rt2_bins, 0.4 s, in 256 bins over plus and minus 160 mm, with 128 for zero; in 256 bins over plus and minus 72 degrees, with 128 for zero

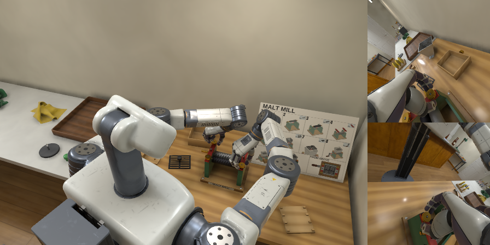R 587 -41 875, 0 0 -100, -84 54 0, 30, tips 15 24 124, 24 69 125, 6 69 126, -10 40 66, -22 39 59. L 638 131 875, 0 0 -100, 12 -99 0, 29, tips 15 -25 124, 24 -69 125, 6 -69 125, -10 -40 66, -21 -39 60. Base. Camera -201 -365 1780, 61 49 -63, 60 -80 -3

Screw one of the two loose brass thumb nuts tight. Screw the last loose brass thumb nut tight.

0 128 128 128 128 128 128 200 128 132 128 128 125 128 128 123 128 128 128 128 128 128 128 128 128 128 128 128 128 199 128 125 128 128 132 128 128 131 128 128 128 128 128 128 128 128 128 128
